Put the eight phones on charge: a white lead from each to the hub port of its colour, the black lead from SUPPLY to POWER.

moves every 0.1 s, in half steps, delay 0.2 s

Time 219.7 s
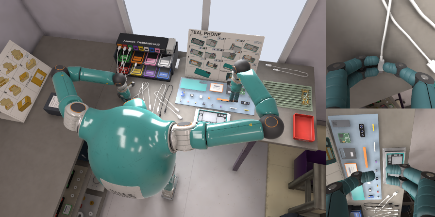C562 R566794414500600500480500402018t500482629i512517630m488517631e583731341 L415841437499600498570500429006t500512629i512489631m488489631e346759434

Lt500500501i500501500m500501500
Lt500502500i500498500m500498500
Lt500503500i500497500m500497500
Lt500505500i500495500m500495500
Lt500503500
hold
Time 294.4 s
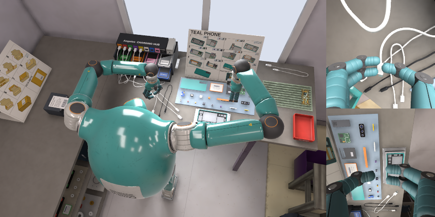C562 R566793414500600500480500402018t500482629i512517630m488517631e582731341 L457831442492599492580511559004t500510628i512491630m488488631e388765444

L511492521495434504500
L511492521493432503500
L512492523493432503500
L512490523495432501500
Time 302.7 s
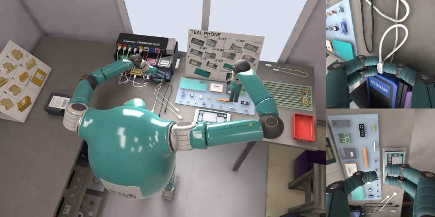C562 R566794414500600500480500402012t500485628i512515629m488515630e583731341 L469835470558580488423559523008t500513629i512489631m488487632e373784435

Rt500498502i500500501m500501501
hold
Ri500500501 L501498503
L499498506
L499496506502500504500
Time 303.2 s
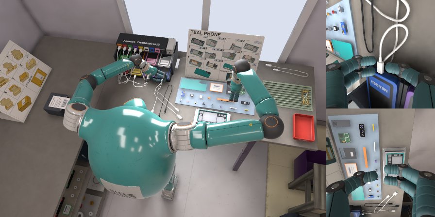C562 R566794414500600500480500402011t500486629i512514630m488513630e583731341 L469835470558580488423559523016t500517629i512484630m488483631e373784435

L500492504504500509500m500501499
R489502503500496500500 L499482502504500516500
R473506507500490500500 L497472498506500522500
R448512513500476500500 L496466495503500518500
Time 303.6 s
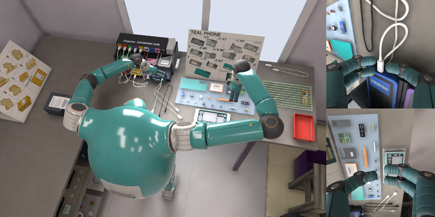C562 R566794414500600500480500402011t500485630i512514631m488513630e582731341 L469834470556582489421557523016t500517629i512484630m488483631e374783436

R424518518500462500500 L497460493501500510500
R405522522500450500500 L496442491500504504500
R397524525500438500500 L494416490501510503500
R396524526500430500500 L481396489503520507500
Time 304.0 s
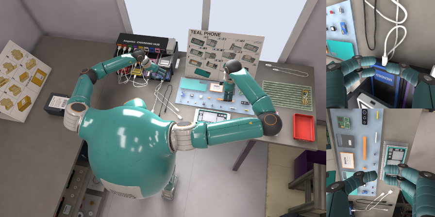C562 R555796417500600500497500400011t500485630i512514631m488513630e583736347 L468827470545589491415546525016t500517629i512484630m488484630e376776439

R400522524500426500500 L463388487503532511500
R403522521499426502500 L439392489503540514500
R406520521501426503500 L415404494505544515500
R409520523502426501500 L399426498506548513500
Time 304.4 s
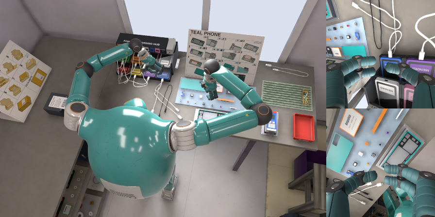C562 R533801422500600500547500412011t500485630i512514631m488513630e580749365 L464806467539591487417541538016t500517629i512484630m488484630e374764443

R412520522500426500500 L388444501508552514500
R411520521500426500500 L378460502510554515500
R411520521502426501500 L375472502512556514500
R411522521502426501500 L372486503514556511500e423462468
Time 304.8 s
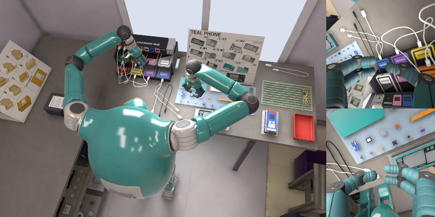C562 R513806427500600499587500451011t500485630i512514631m488513630e571758382 L442789466523595481432530567016t500517629i512484630m488484630e364751443

R408524522499426502500 L371496505515554509500e417464460
R401528522499426502500 L370500504515552509500
R400536524502428501500 L370506504515550506500
R402542523502434501500 L373502506514546504500
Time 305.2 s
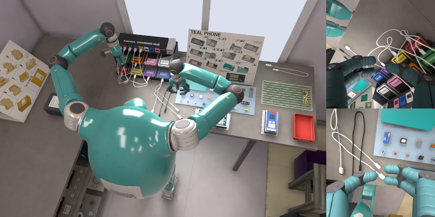C562 R493811432500600500600500506011t500485630i512514631m488513630e558763397 L413785466508599486464516592016t500517629i512484630m488484630e347743436

R408550522502442501500 L380502503512540503500
R427560517502456501500 L396502503511532502500
R453564512502474501500 L412502503508524502500
R478558506499488502500 L433500502504518500500
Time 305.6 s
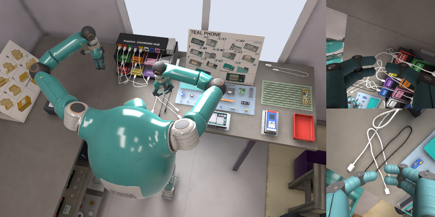C562 R471820437500600500585500553011t500485630i512514631m488513630e540767409 L385786468501600496497504600016t500517629i512484630m488484630e329740422

R495544501 L454500503503510499500
R500526500502500501500 L473500502502504501500
R501510498 L490500501502502501500
L498500499
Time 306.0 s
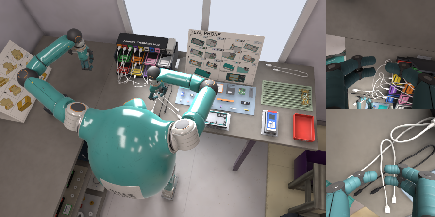C562 R465832439500600499577500564011t500485630i512514631m488513630e533773410 L370786468501600500511500599016t500517629i512484630m488484630e321736413

R500500500500500500500
hold
R500510500
R501526503500504500500
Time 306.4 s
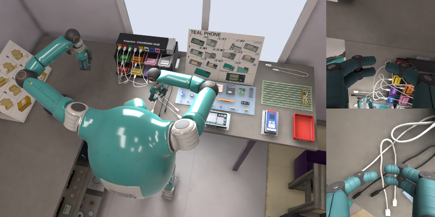C562 R465834439500600500577500564011t500485630i512514631m488513630e534774410 L369786468500600501512499599016t500517629i512484630m488484630e320736412

R499536502500506500500
R500536500500506500500
R500524500
R500510500
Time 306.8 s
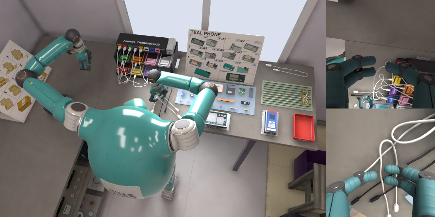C562 R465839439500600500578500562011t500485630i512514631m488513630e533776409 L369786468500600501512499599016t500517629i512484630m488484630e320736412

hold
hold
hold
hold
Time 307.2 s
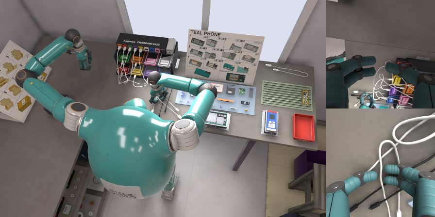C562 R465842439500600500579500561011t500485630i512514631m488513630e532778409 L369786468500600501512499599016t500517629i512484630m488484630e320736412

Rt500501500i500499500
Rt500505500i500495500m500495500
R500498500
Rt500505500i500495500
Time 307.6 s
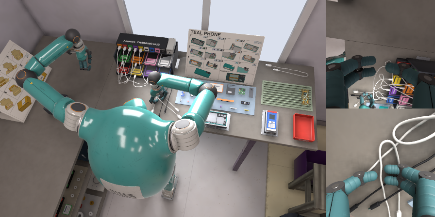C562 R465842439500600500579500561011t500486630i512514631m488514630e532778409 L369786468500600501512499599016t500517629i512484630m488484630e320736412

Rt500504500i500495500m500495500
Rt500503500i500495500m500495500
Rt500504500i500495500m500495500
Rt500504500i500494500m500495500
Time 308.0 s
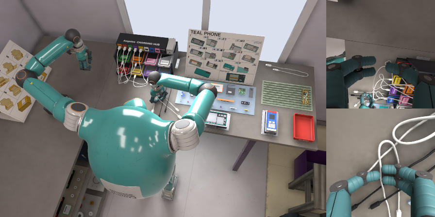C562 R465842439500600500579500561001t500491630i512509631m488509630e533777409 L369786468500600501512499599016t500517629i512484630m488484630e320736412

R500500500500498500500t500505499i500494499m500494499
R500498500500486500500t500501499i500498499m500498499
R500496500500474500500t500504496i500496497m500496497
R500494500500468500500t500506495i500494496m500495496
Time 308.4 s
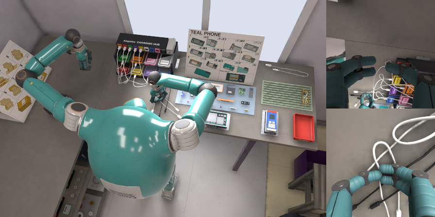C562 R465842439500600500579500561000t500493631i512505632m488505632e533777409 L369786468500600501512499599016t500517629i512484630m488484630e320736412

R500494500500468500500t500507495m500494496
R500496500499478502500t500507496
Rm500495497
hold
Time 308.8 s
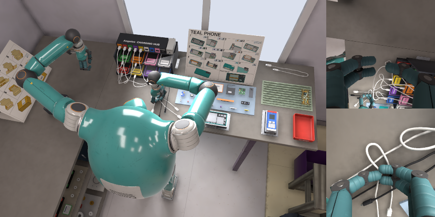C562 R465840439500600500564500577000t500493630i512504631m488504631e533775410 L369786468500600501512499599016t500517629i512484630m488484630e320736412

hold
R495498504500484500500
R489498507500466500500
R476498509500442500500
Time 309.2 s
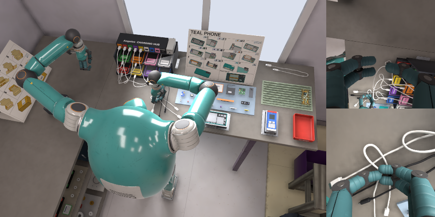C562 R465840439500600500561501579000t500493630i512504631m488504631e533775410 L369786468500600501512499599016t500517629i512484630m488484630e320736412

R463500511500424500500
R449500507502422501500
R442500503502432501500
R441500497500456500500
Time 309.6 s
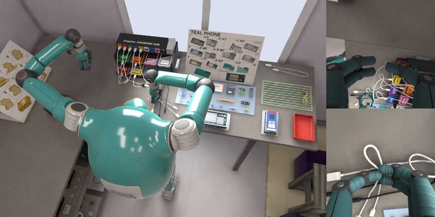C562 R460840441500600500524500597000t500493630i512504631m488504631e528772413 L369786468500600501512499599016t500517629i512484630m488484630e320736412

R440500492500478500500
R439500489500486500500
R440500492500488500500
R440500495500492500500
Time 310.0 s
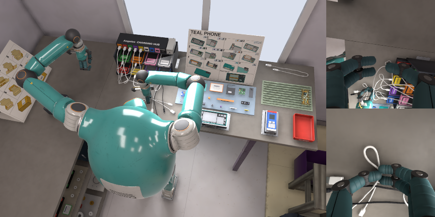C562 R447840441500600500488500599000t500493630i512504631m488504631e516770416 L369786468500600501512499599016t500517629i512484630m488484630e320736412

R440500499500496500500e443508501
R438500503502502501500
R440500504502506501500
R440498504502508501500
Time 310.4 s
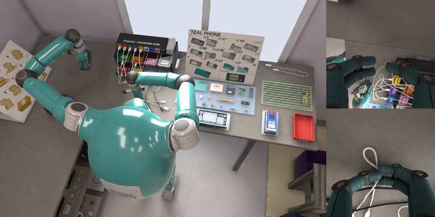C562 R433840440500600499482501598000t500493630i512504631m488504631e504771418 L369786468500600501512499599016t500517629i512484630m488484630e320736412

R438500498500510500500
R439500494500514500500
R438500491500520500500
R441502486502524501500
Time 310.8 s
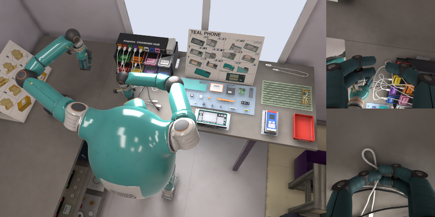C562 R420840440500600500488500599000t500493630i512504631m488504631e490771417 L369786468500600501512499599016t500517629i512484630m488484630e320736412

R441502481502526501500
R443500478500526500500
R446500477500526500500
R455500482502520501500
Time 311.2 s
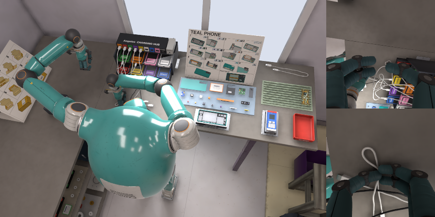C562 R406840437500600500505500600000t500493630i512504631m488504631e476771413 L369786468500600501512499599016t500517629i512484630m488484630e320736412

R466500487502514501500
R484500492500508500500
R495500497
hold
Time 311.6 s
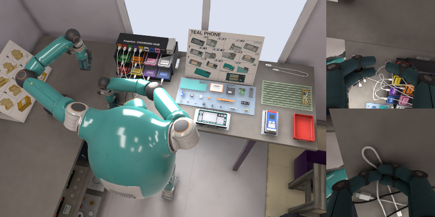C562 R396840433500600500520500598000t500493630i512504631m488504631e466770409 L369786468500600501512499599016t500517629i512484630m488484630e320736412

hold
hold
hold
hold
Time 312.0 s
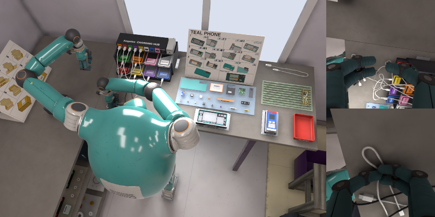C562 R396840432500600500522500598000t500493630i512504631m488504631e465770408 L369786468500600501512499599016t500517629i512484630m488484630e320736412

R504484505500502507500
R507466509503502514500
R510454511505500519500e559500526
R510448511506500525500
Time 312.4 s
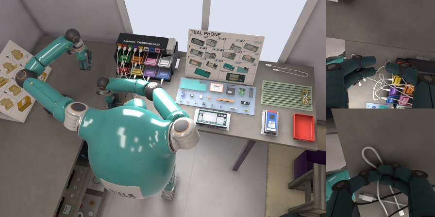C562 R396839433498600500522500598000t500493630i512504631m488504631e467770409 L368786468500600501512499599016t500517629i512484630m488484630e320736412

R509446508506500529500
R509444508505500531500
R509446508506500534500
R510446511508500537500
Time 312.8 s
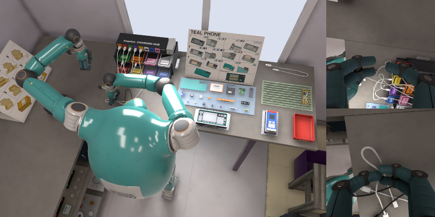C562 R398828435480598505522499598000t500493630i512504631m488504631e482770415 L369786468500600501512499599016t500517629i512484630m488484630e320736412

R511444509508500537500
R509444508508500537500e569528494
R510446506507500539500
R510448506507500539500
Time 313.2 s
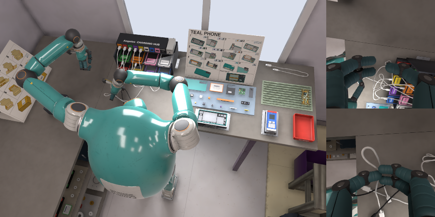C562 R399815437455589511522499598000t500493630i512504631m488504631e498772417 L369786468500600501512499599016t500517629i512484630m488484630e320736412

R509444508508500537500
R509446505509500536500
R509446505507500535500
R509446508507500532500
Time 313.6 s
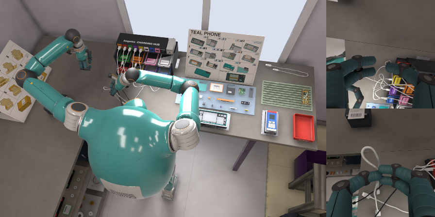C562 R401803439432571516522500597000t500493630i512504631m488504631e512779414 L369786468500600501512499599016t500517629i512484630m488484630e320736412

R509446508506500529500
R507448504505500526500
R507456504505500519500
R505466503502500513500
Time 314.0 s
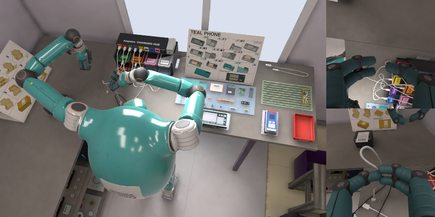C562 R403790440417552519522500597000t500493630i512504631m488504631e520784410 L369786468500600501512499599016t500517629i512484630m488484630e320736412

R502482501500500507500
hold
hold
hold
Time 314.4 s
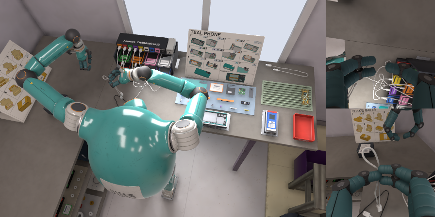C562 R404782441412542520522500597000t500493630i512504631m488504631e522785409 L369786468500600501512499599016t500517629i512484630m488484630e320736412

R500500500
hold
hold
hold
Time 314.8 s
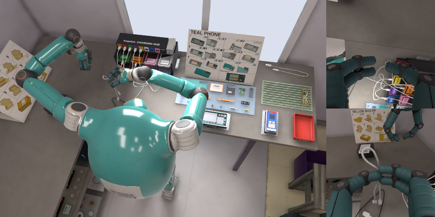C562 R404782441411542520523500597000t500493630i512504631m488504631e522785409 L369786468500600501512499599016t500517629i512484630m488484630e320736412

hold
hold
hold
hold
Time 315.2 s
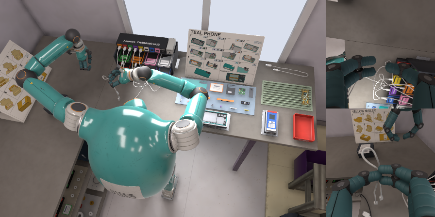C562 R404782441411542520523500597000t500493630i512504631m488504631e522785409 L369786468500600501512499599016t500517629i512484630m488484630e320736412

hold
hold
hold
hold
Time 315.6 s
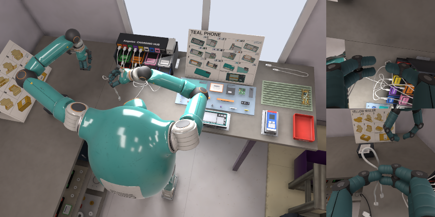C562 R404782441411542520522500597000t500493630i512504631m488504631e522785409 L369786468500600501512499599016t500517629i512484630m488484630e320736412

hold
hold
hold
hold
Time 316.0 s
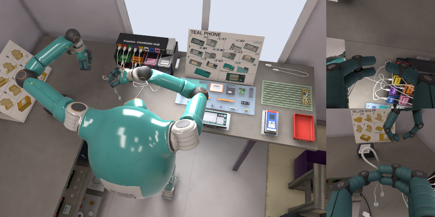C562 R404782441411542520522500597000t500493630i512504631m488504631e522785409 L369786468500600501512499599016t500517629i512484630m488484630e320736412

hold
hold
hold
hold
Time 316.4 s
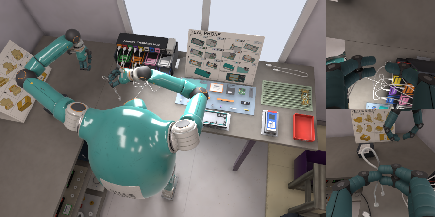C562 R404782441411542520522500597000t500493630i512504631m488504631e522785409 L369786468500600501512499599016t500517629i512484630m488484630e320736412

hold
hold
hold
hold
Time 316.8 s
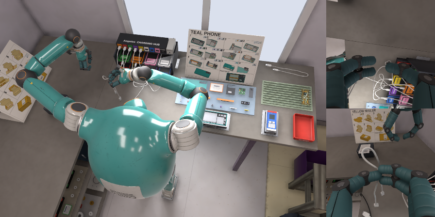C562 R404782441411542520522500597000t500493630i512504631m488504631e522785409 L369786468500600501512499599016t500517629i512484630m488484630e320736412

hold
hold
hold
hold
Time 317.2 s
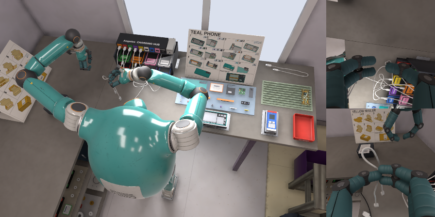C562 R404782441411542520522500597000t500493630i512504631m488504631e522785409 L369786468500600501512499599016t500517629i512484630m488484630e320736412

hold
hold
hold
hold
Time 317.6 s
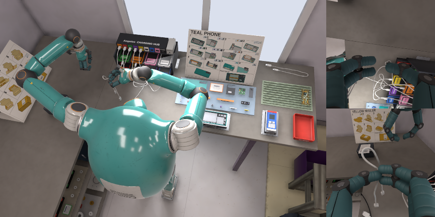C562 R404782441411542520522500597000t500493630i512504631m488504631e522785409 L369786468500600501512499599016t500517629i512484630m488484630e320736412

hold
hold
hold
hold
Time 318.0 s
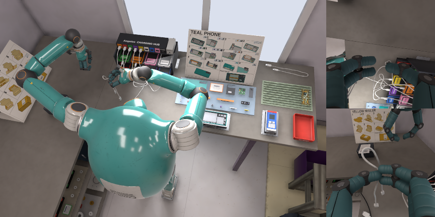C562 R404782441411542520522500597000t500493630i512504631m488504631e522785409 L369786468500600501512499599016t500517629i512484630m488484630e320736412

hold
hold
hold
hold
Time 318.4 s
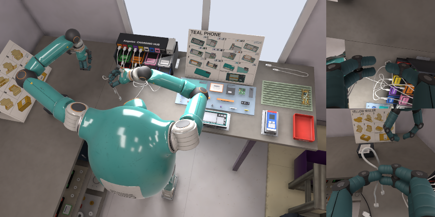C562 R404782441411542520522500597000t500493630i512504631m488504631e522785409 L369786468500600501512499599016t500517629i512484630m488484630e320736412

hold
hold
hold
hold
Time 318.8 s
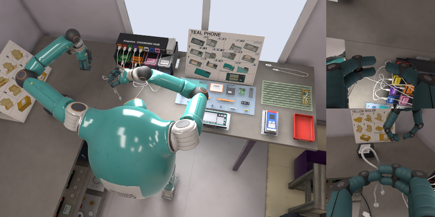C562 R404782441411542520522500597000t500493630i512504631m488504631e522785409 L369786468500600501512499599016t500517629i512484630m488484630e320736412

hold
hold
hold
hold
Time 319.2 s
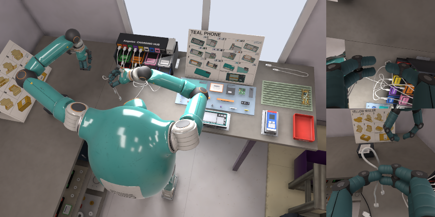C562 R404782441411542520522500597000t500493630i512504631m488504631e522785409 L369786468500600501512499599016t500517629i512484630m488484630e320736412

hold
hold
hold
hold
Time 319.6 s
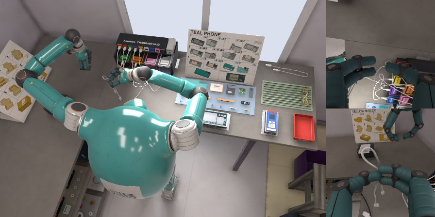C562 R404782441411542520522500597000t500493630i512504631m488504631e522785409 L369786468500600501512499599016t500517629i512484630m488484630e320736412

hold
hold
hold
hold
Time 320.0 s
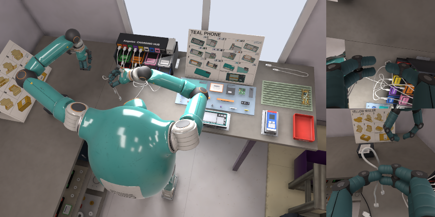C562 R404782441411542520522500597000t500493630i512504631m488504631e522785409 L369786468500600501512499599016t500517629i512484630m488484630e320736412

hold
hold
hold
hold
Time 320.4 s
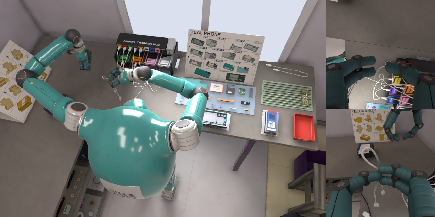C562 R404782441411542520522500597000t500493630i512504631m488504631e522785409 L369786468500600501512499599016t500517629i512484630m488484630e320736412

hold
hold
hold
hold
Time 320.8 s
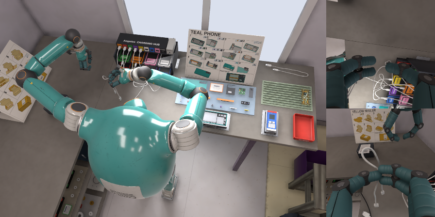C562 R404782441411542520522500597000t500493630i512504631m488504631e522785409 L369786468500600501512499599016t500517629i512484630m488484630e320736412

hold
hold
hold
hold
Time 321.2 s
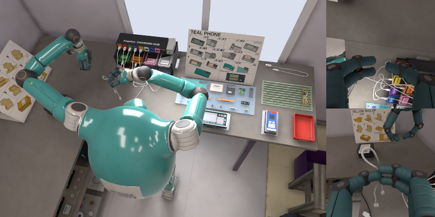C562 R404782441411542520522500597000t500493630i512504631m488504631e522785409 L369786468500600501512499599016t500517629i512484630m488484630e320736412

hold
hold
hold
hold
